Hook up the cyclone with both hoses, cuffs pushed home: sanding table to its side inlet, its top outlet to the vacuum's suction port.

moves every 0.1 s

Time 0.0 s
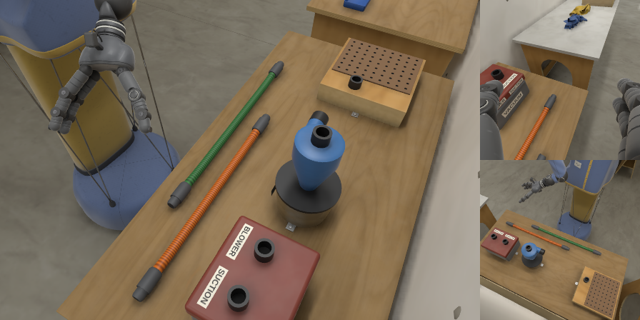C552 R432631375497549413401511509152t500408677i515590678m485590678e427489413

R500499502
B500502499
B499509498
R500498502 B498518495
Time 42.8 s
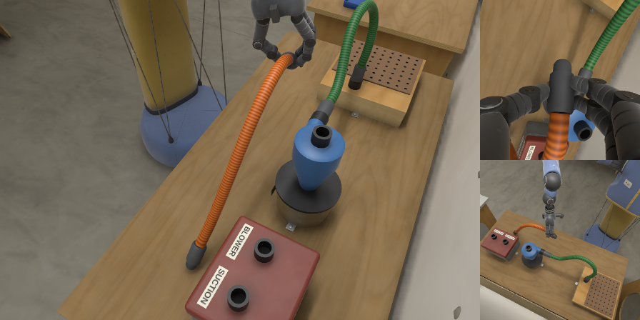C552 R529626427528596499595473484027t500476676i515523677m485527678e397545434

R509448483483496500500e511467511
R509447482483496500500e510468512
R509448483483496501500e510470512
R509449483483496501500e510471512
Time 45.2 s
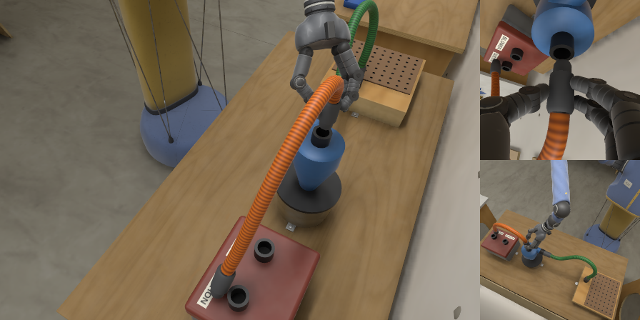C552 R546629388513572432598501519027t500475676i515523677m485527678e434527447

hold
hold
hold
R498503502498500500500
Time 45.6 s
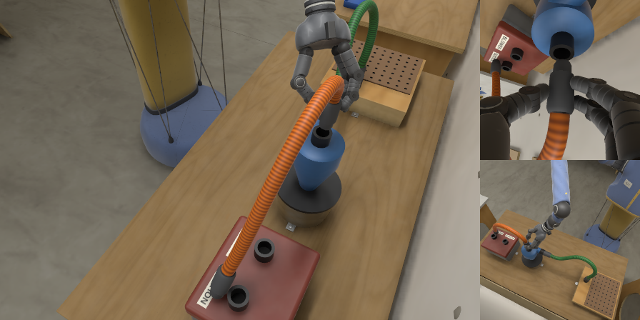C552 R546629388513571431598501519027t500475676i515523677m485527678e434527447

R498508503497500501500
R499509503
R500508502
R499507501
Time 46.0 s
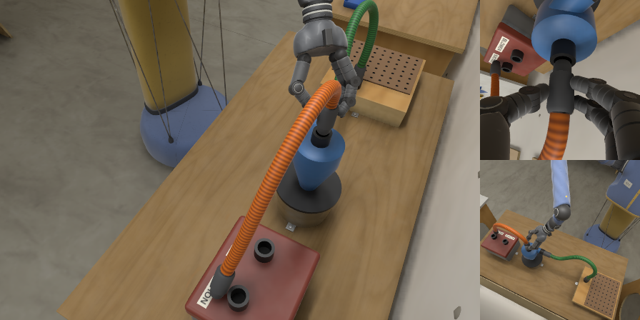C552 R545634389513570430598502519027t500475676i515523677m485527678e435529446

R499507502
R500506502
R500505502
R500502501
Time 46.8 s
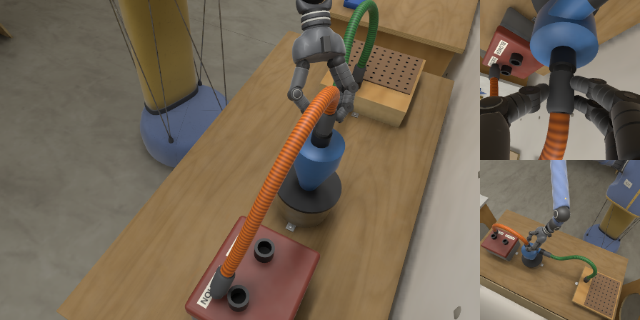C552 R545637389513570430598502519027t500475676i515523677m485527678e436531446

R500509502
R500511500e504508498
R500510499e504508498
R500512498e504509498
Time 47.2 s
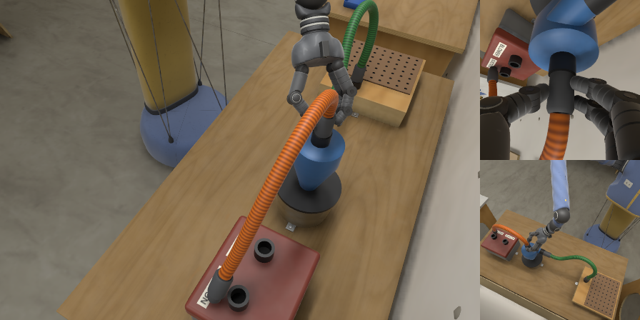C552 R545640389513570430598501519027t500476676i515523677m485527678e437533445

R500516497t500531485m500473490
R500517497
R500518496
hold
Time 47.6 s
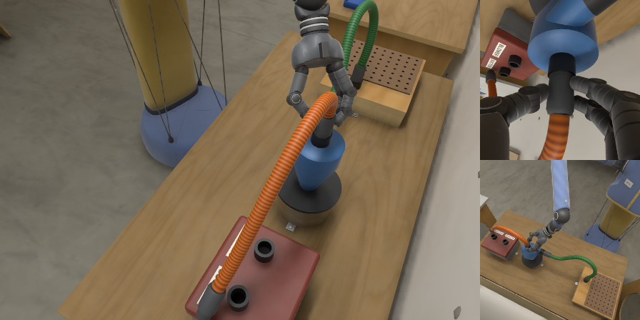C552 R546640389513569429598501519027t500475675i515523676m485527677e438534445

R500517496
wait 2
R499511498
R499505499
R499500500
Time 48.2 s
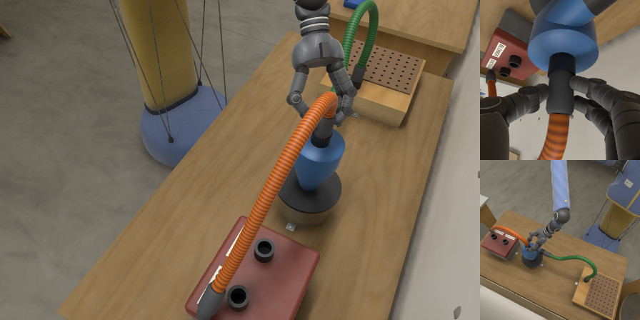C552 R546640389513570430598501519027t500475675i515522676m485526677e437534445

R499496501
R499496501
R499496501
hold
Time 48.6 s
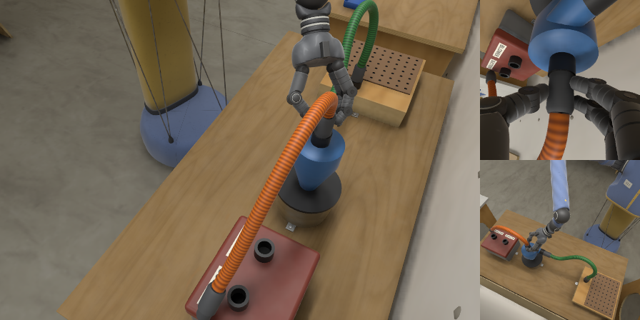C552 R546640389513570430598502520027t500475675i515523677m485527678e437533445

hold
R499497501t500517494i500488496m500486496
R499498501t500499500i500499500m500499500
R499499501t500498500i500501500m500501500
Rt500497500i500502500m500502500
R500499500500500500500t500497500i500503500m500503500
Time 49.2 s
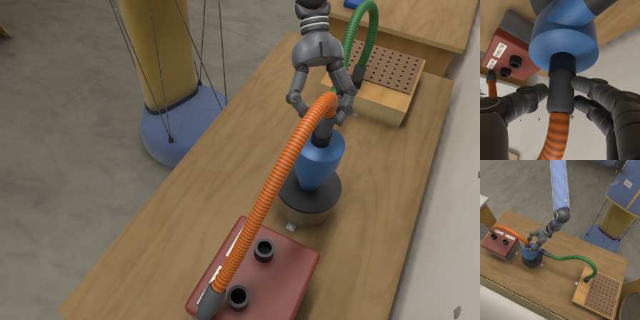C552 R545640389513570430598502520033t500472675i515525677m485530678e437533445

Rt500492500i500510500m500507499
Rt500483501i500521501m500516500
R500499502t500481501i500525500m500517500
Ri500516500
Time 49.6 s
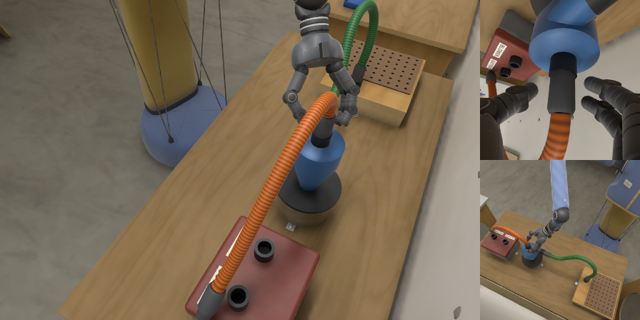C552 R545640388513570430598502520068t500455676i515546678m485545678e436533445

Ri500506500
R499495508t500497500
R497490517
R496486524e500490504
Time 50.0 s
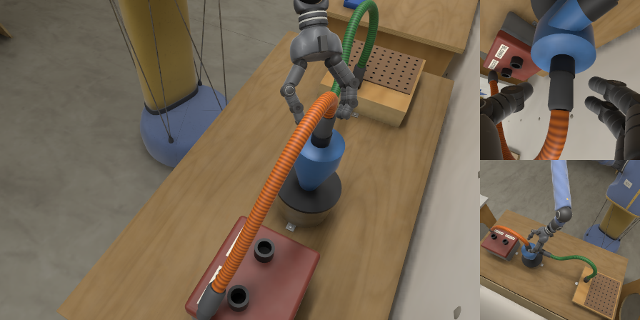C552 R544638393513570430598501520075t500450676i515549678m485548678e436532445

R495484526e500488505
R491484524499496502500e491489502
R483487519498490505500e477490498
R472489507497486506500e460493492
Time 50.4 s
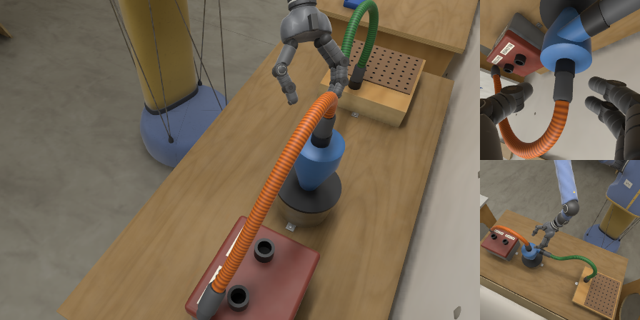C552 R541632401516569430596505527076t500450676i515549678m485548678e431525447

R461493494497485506500e443498487
R456498481497484505500e432505485
R455502473497484505500e427513485
R458505469497485505500e431517488
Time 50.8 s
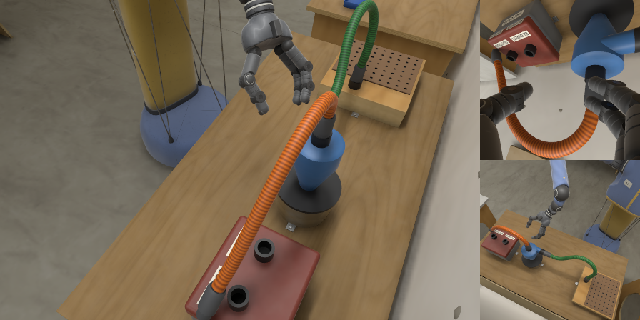C552 R523632394526568431586515548076t500450676i515549678m485548678e403525442

R461506467497486505500e433520491
R463506465496486505500e436524493
R464507463496487505500e439524496
R466508462497487505500e442533496
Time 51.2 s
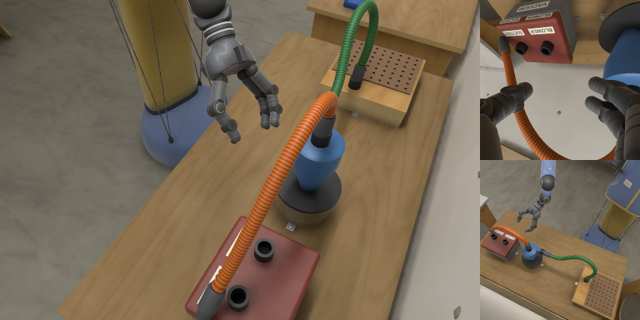C552 R506635378534567434573524563076t500450676i515549678m485548678e376533439

R468509462497487505500e443549494
R469511460496488505500e446558495
R470511458496488505500e454556498
R471512457496487505500e463544501
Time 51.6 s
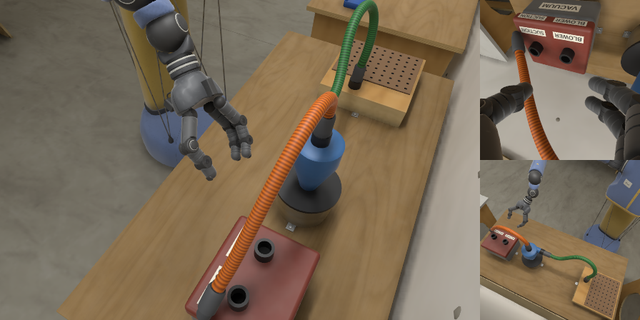C552 R491642358541568439556534576076t500450676i515549678m485548678e355554438

R474511457496487505500
R476512456496487506500
R479513456496487506500
R482516455495486506500e501518497
